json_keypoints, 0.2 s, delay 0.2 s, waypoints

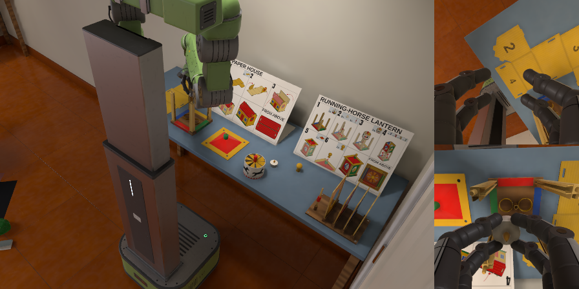R 349 138 213, 0 0 -100, 3 100 0, 9, tips 19 -12 145, 18 13 146, -18 12 145, -18 -13 145. L 336 506 282, 0 0 -100, 84 -55 0, 39, tips 18 28 146, 18 -27 147, -18 -27 147, -18 27 147. Base. Camera -700 -790 1160, 59 44 -68, 62 -78 4
{"right": {"points": [348.4, 138.9, 333.0, 348.4, 123.8, 213.1, 349.1, 152.9, 213.0], "thumb": [19.2, -12.2, 145.3], "index": [18.4, 12.9, 145.6], "middle": [-18.4, 12.4, 145.4], "ring": [-18.4, -12.9, 145.4]}, "left": {"points": [336.3, 505.9, 401.7, 360.7, 489.6, 281.7, 311.4, 521.8, 281.7], "thumb": [18.4, 27.5, 146.3], "index": [18.4, -27.4, 146.7], "middle": [-18.4, -27.4, 146.7], "ring": [-18.4, 27.4, 146.7]}, "base": [0.0, 0.0, 0.000]}

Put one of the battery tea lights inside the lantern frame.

{"right": {"points": [358.9, 136.8, 291.0, 358.5, 126.4, 171.1, 359.0, 146.4, 171.0], "thumb": [18.5, -3.6, 141.7], "index": [21.4, -1.1, 139.6], "middle": [-16.4, 0.3, 140.4], "ring": [-16.4, 1.0, 139.4]}, "left": {"points": [337.0, 505.7, 401.7, 360.9, 489.0, 281.6, 311.7, 521.8, 281.8], "thumb": [18.4, 27.8, 146.3], "index": [18.4, -27.1, 146.6], "middle": [-18.4, -27.1, 146.6], "ring": [-18.4, 27.1, 146.6]}, "base": [0.5, 0.4, 0.000]}
